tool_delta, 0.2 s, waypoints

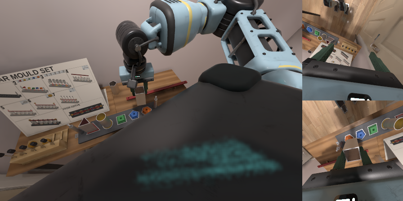R -49 337 281, 0 100 0, -98 0 -21, 40. L -397 90 -57, 0 100 0, -81 0 -58, 110. Base. Head -36 55. Camera 548, 0 82 57, 100 0 0

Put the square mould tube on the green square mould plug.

R506549515499500492490 L500500500500500500500 B500500500 E501500
